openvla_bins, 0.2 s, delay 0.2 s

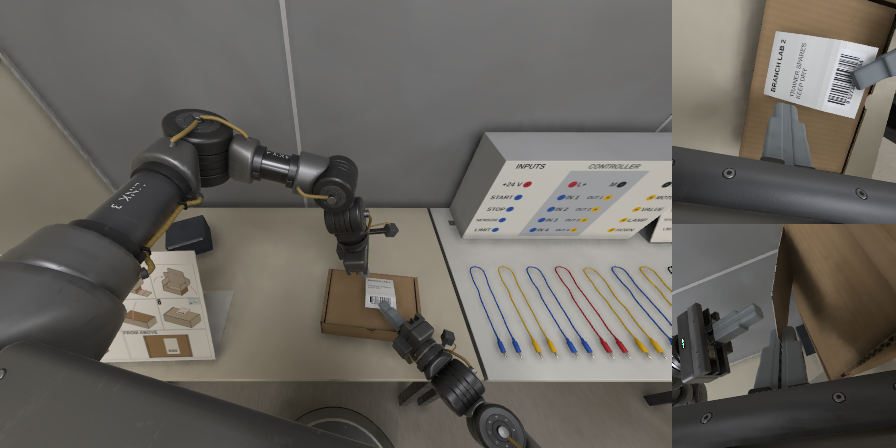R 118 204 633, -55 -52 65, -2 79 62, 0. L 74 122 664, 26 67 70, -12 74 -66, 0. Base. Camera 1504, 0 -67 -74

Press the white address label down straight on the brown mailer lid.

128 131 131 128 128 128 0 141 138 137 128 128 128 0 128 128 128
